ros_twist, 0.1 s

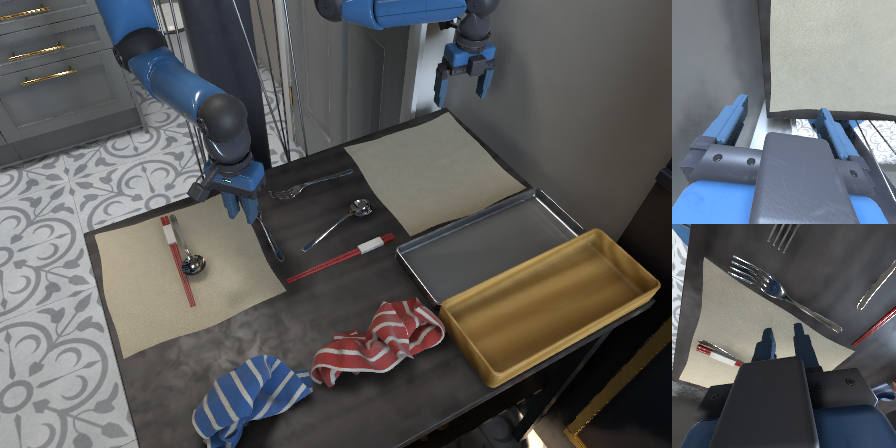R 429 -133 60, 0 0 -100, 72 70 0, 28. L 339 413 100, 0 0 -100, -13 -99 0, 94. Base. Camera 1102 -251 790, -59 27 -76, 43 90 -1

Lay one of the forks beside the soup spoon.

right_twist: {linear: {x: 0.004, y: 0.027, z: -0.007}, angular: {x: 0.00, y: 0.01, z: 0.68}}
right_gripper: {position: 0.028}
left_twist: {linear: {x: 0.000, y: 0.000, z: 0.000}, angular: {x: 0.00, y: 0.00, z: 0.00}}
left_gripper: {position: 0.094}
cmd_vel: {linear: {x: 0.000, y: 0.000}, angular: {z: 0.00}}
